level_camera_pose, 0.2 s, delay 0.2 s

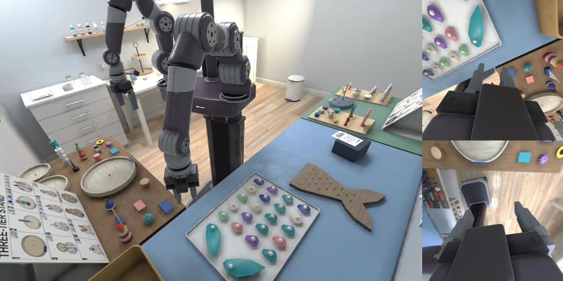R -435 390 884, 0 100 0, -83 0 56, 94. L -118 513 410, -1 100 1, -100 -1 -8, 38. Base. Camera 1489, -4 58 81, 100 8 0
R391598471500600500417500556094 L471628352499600501400499492038 B500500500

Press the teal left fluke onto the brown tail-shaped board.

L487637334500600500406500466038
